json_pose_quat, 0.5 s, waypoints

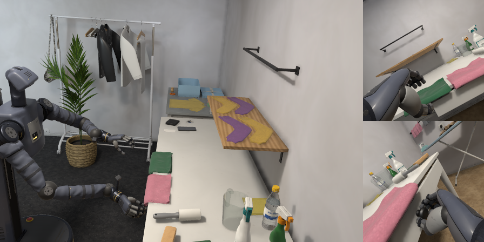R 750 -211 33, 95 12 -29, 12 -99 0, 24, tips 16 29 123, 22 66 125, 4 70 125, -12 65 122, -28 67 109. L 612 120 204, 66 -20 -72, -73 1 -68, 56, tips 15 -12 124, 21 -82 126, 4 -82 125, -12 -82 122, -27 -85 109. Base. Camera 876 -1573 1042, 3 94 -35, 100 -1 6
{"right": {"position": [0.750, -0.211, 0.033], "rotation": [0.038, -0.802, -0.050, -0.593], "gripper": 0.024, "thumb": [0.016, 0.029, 0.123], "index": [0.022, 0.066, 0.125], "middle": [0.004, 0.070, 0.125], "ring": [-0.012, 0.065, 0.122], "little": [-0.028, 0.067, 0.109]}, "left": {"position": [0.612, 0.120, 0.204], "rotation": [0.192, -0.627, 0.683, -0.321], "gripper": 0.056, "thumb": [0.015, -0.012, 0.124], "index": [0.021, -0.082, 0.126], "middle": [0.004, -0.082, 0.125], "ring": [-0.012, -0.082, 0.122], "little": [-0.027, -0.085, 0.109]}, "base": [0.000, 0.000, 0.000]}

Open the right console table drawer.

{"right": {"position": [0.555, -0.215, 0.032], "rotation": [0.035, -0.803, -0.046, -0.593], "gripper": 0.009, "thumb": [0.021, 0.065, 0.107], "index": [0.020, 0.047, 0.118], "middle": [0.004, 0.057, 0.120]}, "left": {"position": [0.611, 0.119, 0.205], "thumb": [0.015, -0.011, 0.124], "little": [-0.027, -0.084, 0.109]}, "base": [0.000, 0.000, 0.001]}
